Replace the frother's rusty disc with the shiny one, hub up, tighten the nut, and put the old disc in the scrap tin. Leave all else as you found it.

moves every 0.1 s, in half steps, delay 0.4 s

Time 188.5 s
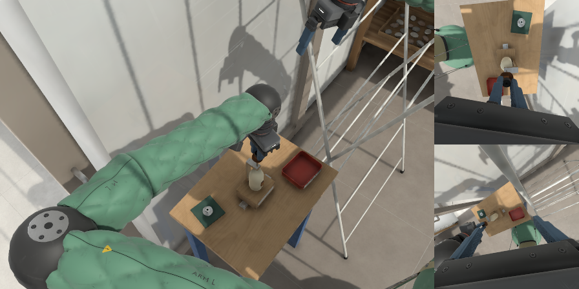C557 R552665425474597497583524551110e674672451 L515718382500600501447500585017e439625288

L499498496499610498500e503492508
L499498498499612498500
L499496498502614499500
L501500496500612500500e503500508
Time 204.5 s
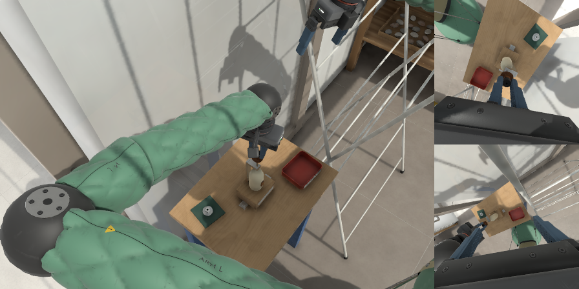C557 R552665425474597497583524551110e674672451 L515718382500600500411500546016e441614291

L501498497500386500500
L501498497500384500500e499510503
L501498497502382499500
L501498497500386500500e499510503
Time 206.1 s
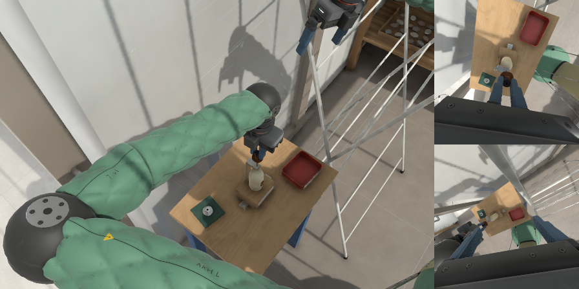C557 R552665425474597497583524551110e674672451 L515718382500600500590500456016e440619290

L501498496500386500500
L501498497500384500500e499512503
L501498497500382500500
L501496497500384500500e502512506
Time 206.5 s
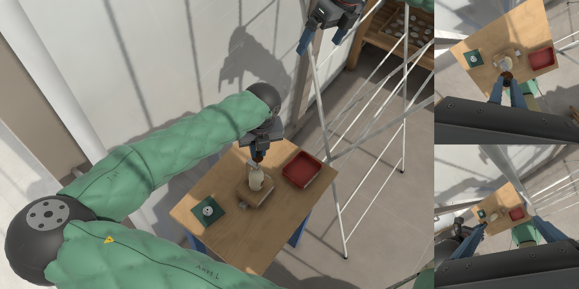C557 R552665425474597497583524551110e674672451 L515718382500600500593500536016e440620289

L501498496500384500500
L501498496500384500500e498510501
L501498497501384502500
L501496497500390500500
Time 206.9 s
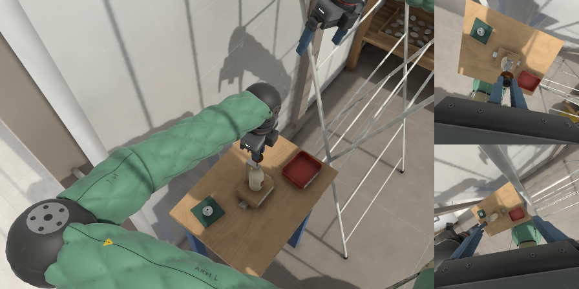C557 R552665425474597497583524551110e674672451 L515718382500600500536500593016e440621289

L501494497500430500500e501512504
L501492496
L501492497500494500500
hold
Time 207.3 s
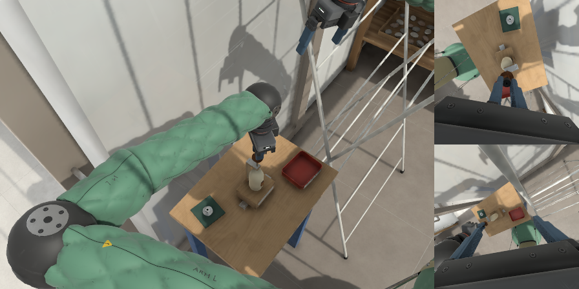C557 R552665425474597497583524551110e674671451 L515718382500600500458500591016e440623289

hold
L499498496
L499496496
L499488496
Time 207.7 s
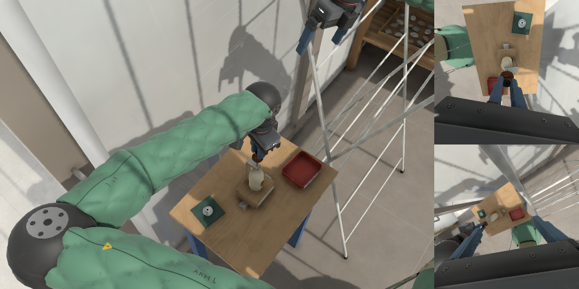C557 R552665425474597497583524551110e673672451 L515717382500600500446500584016e440623288

L501478497
L501474496
L501474491500502500500
L505480473500506500500
L510490450500512500500e491496476
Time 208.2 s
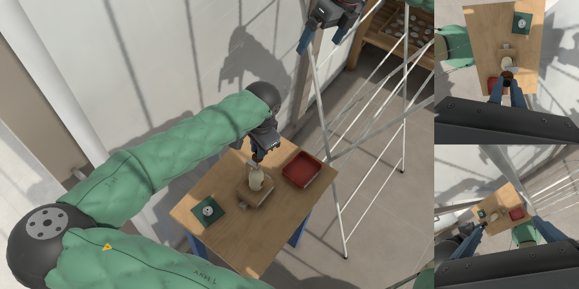C557 R552665425474597497583524551110e673672451 L515715382500600500446500584016e439622288

L515498422500520500500e488498462
L518504404500526500500e484502449
L521518394500530500500e485514448
L522530401500532500500
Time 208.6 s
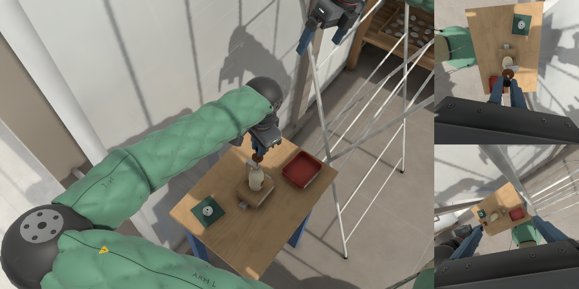C557 R552665426474597496583524551110e674672451 L516711379500600500448500586016e438620284

L519556410500536500500
L515574424500538500500
L512590445498540501500e495552493
L509600465500538500500e500550511
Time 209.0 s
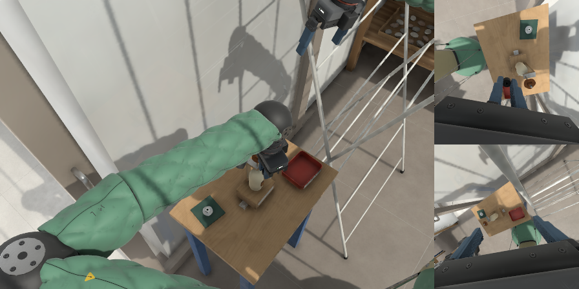C557 R552665425474597497583524551110e674672451 L520714360500600500466500594016e435621273

L505604483500534500500e503552520
L503606490500530500500e507560525
L501604496500528500500e511560530
L501604497500528500500e512558532
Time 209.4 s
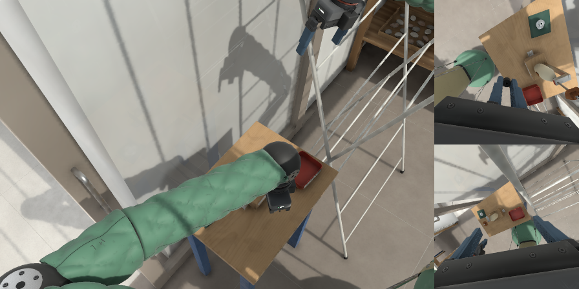C557 R552665425474597497583524551110e674672451 L523730346500600500492500600016e434631270

L501600497500526500500e510554528
L501590497502524499500e511548526
L501568497502516499500e511542517
L501550497500510500500e507548502
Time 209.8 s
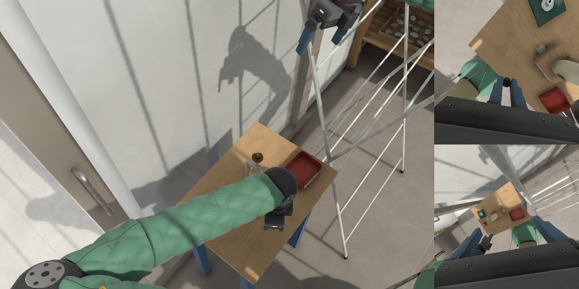C557 R552665425474597497583524551110e674672451 L523752345500600499514501599016e436642275

L499530498500506500500e505544490
L499522498e502536487
L499510498e504524494
L501506497
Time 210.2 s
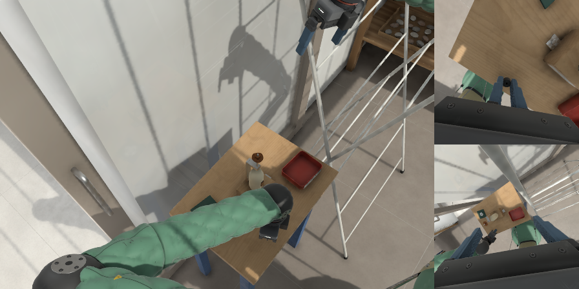C557 R552665425474597497583524551110e674672451 L523770345500600500528500596016e438652278

L501502497
L502500499500500500516
hold
hold
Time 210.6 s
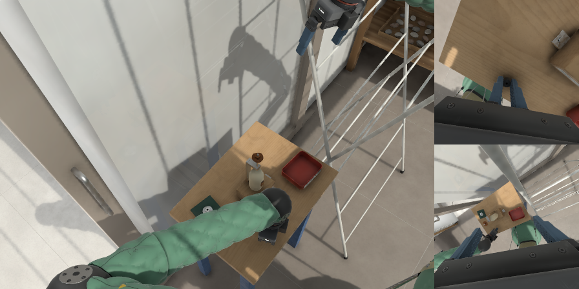C557 R552665425474597497583524551110e674672451 L523774345500600499530500595016e438657276

hold
hold
hold
L499488498
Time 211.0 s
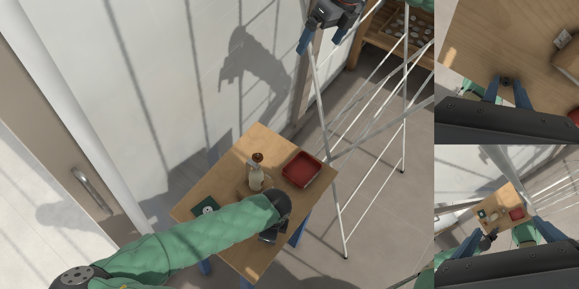C557 R552665425474597497583524551110e674672451 L523775345500600499530501595032e438658276

L499472498500502500500
L501446497500506500500
L501424497500510500495e490450495
L499406498503514501500e491432499
L501394497500514500500
L501390497500514500500
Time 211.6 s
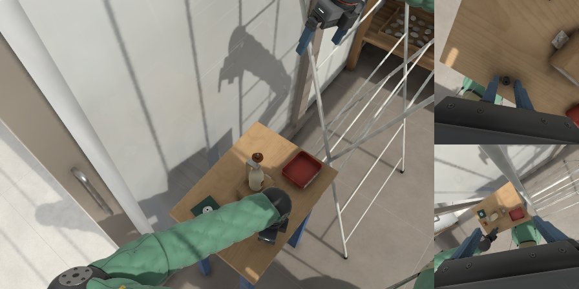C557 R552665425474597497583524551110e674672451 L523771345500600499531501595032e437655275

L500392500500514500500e493432488
L499390503500516500500e495426491
L499392509498518501500e499428496
L496394523498520501500e504432505
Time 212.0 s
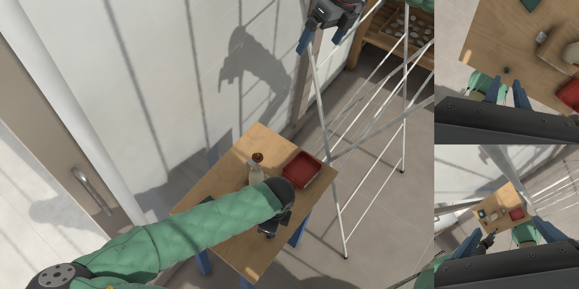C557 R552665425474597497583524551110e674672451 L523752345500600500540500592027e435641272

L493404541500520500500e507436514
L488416562500520500500
L485434576500518500500
L481456590499516498500
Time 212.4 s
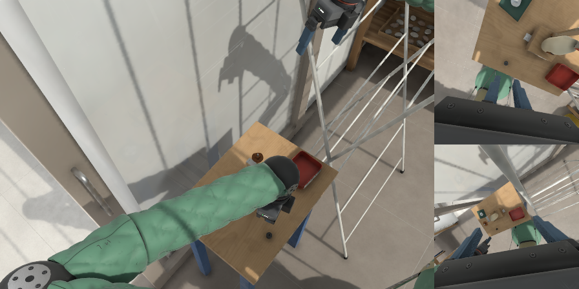C557 R552665425474597497583524551110e674672451 L523730346500600500551500586027e435625271

L478470597500516500500e517488558
L480486592500514500500e518494562
L482494581500512500500e519500559
L487498558500508500500
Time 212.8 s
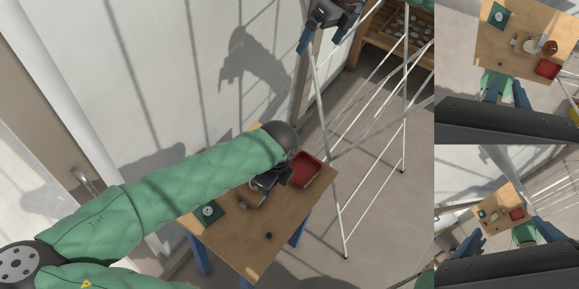C557 R552665425474597497583524551110e674672451 L520714360500600500562500578027e437616277

L493498532503506501500
L496496512
hold
hold
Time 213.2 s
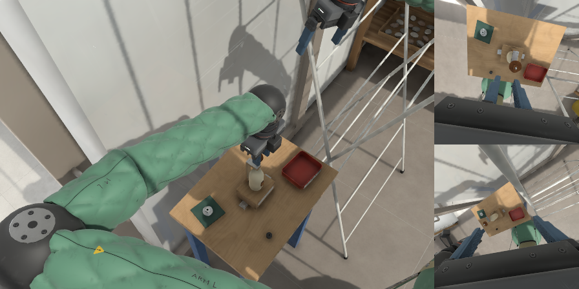C557 R552665426474597497583524551110e674672451 L516712379500600499569501572027e440614288

hold
L501504497500496500500
L501510497500494500500
L501520497500490500500
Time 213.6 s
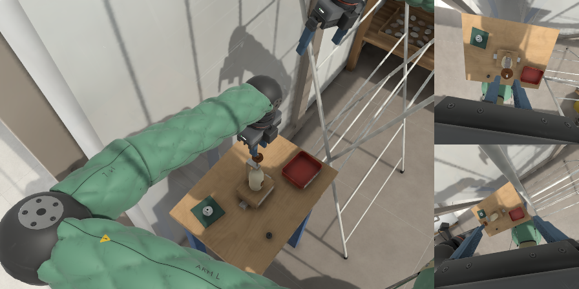C557 R552665425474597497583524551110e674672451 L515711382500600500571500571027e440615288

L501528497500486500500
L501532497
L499528498
L499522496
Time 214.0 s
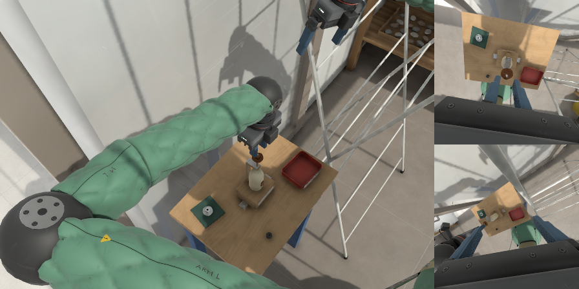C557 R552665426474597497583524551110e674672451 L515713382500600500569500573027e440616289

L501514496
hold
L501500497
hold
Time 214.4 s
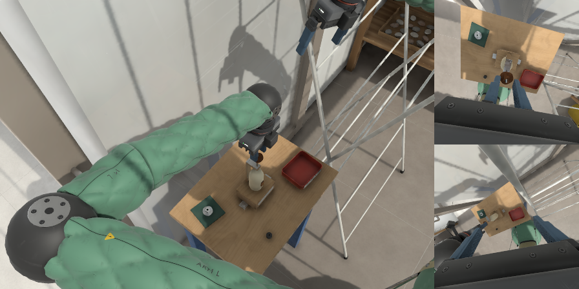C557 R552665425474597497583524551110e674672451 L515720382500600500564500576027e440620290

L499498498500500500480
hold
hold
hold
hold
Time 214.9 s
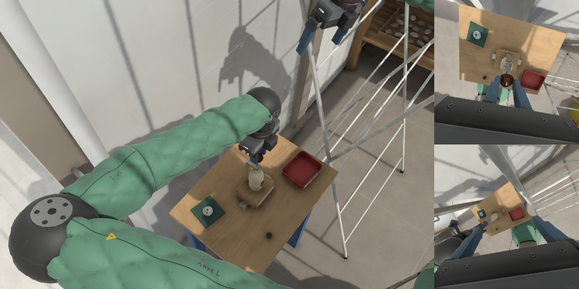C557 R552665425474597497583524551110e674672451 L515721382500600500565500576027e441621291

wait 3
L501486497e501494504
L501472497
L501458497
L501452496
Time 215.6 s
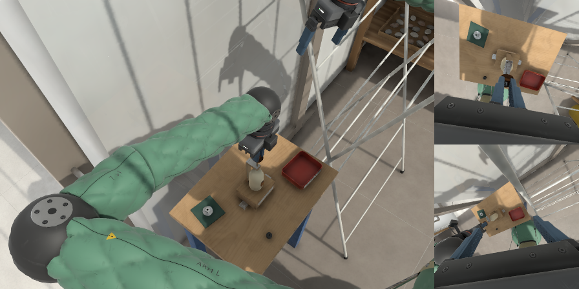C557 R552665425474597497583524551110e674672451 L515721382500600499565501576011e441621291

L499458492
L496474484
L492488465500498500500
L483494442e486498454
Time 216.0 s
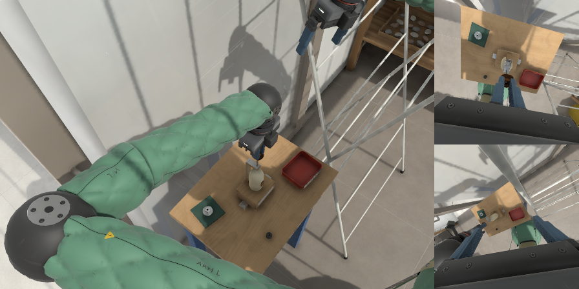C557 R552665426474597497583524551110e674672451 L515716382500600500565500576011e441617289

L478498415500496500500e478500427
L473500397500496500500e476506409
L472512387500496500500e477516400
L474526392500496500500e480522403
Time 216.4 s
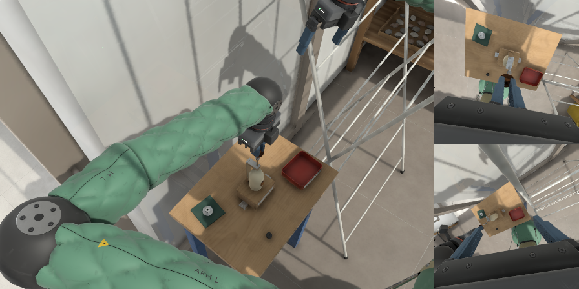C557 R552665426474597496583524551110e674672451 L514711377500600500564500577011e438615282

L476548404500494500500e485534416
L479568418500494500500e488544430
L485586442498494501500e492550465
L492598460498494501500e495556491
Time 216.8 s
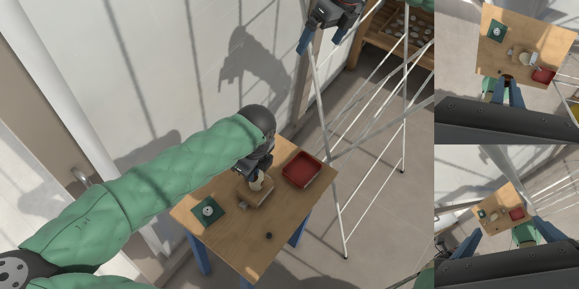C557 R552665425474597497583524551110e674672451 L509713357500600500562500579011e434616262

L496606478e497562510
Re492506501 L500608489500496500500e502564523
L502612495500496500500e503568533
L502606499502496499500e507562536
